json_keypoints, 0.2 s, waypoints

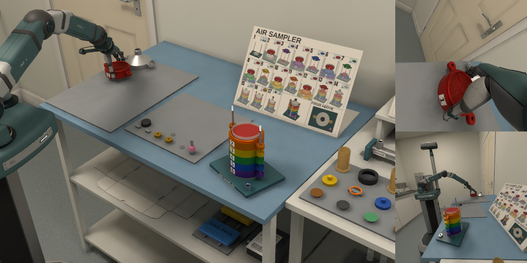R -38 740 43, 14 4 -99, -32 95 -1, 96, tips 15 -4 125, 22 112 119, 4 112 121. Base. Camera 1264 -856 1085, -42 71 -56, 88 47 -6
{"arm": {"points": [-55.6, 735.1, 161.3, -20.0, 685.1, 43.0, -56.6, 795.2, 42.3], "thumb": [15.4, -3.7, 125.1], "index": [21.5, 112.2, 119.4], "middle": [3.9, 111.9, 121.4]}, "base": [0.0, 0.0, 0.000]}

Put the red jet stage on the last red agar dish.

{"arm": {"points": [-55.1, 732.6, 208.0, -21.0, 687.3, 89.7, -54.4, 787.7, 88.9], "thumb": [15.9, 31.1, 126.2], "index": [20.3, 90.2, 124.4], "middle": [4.7, 97.6, 123.5]}}
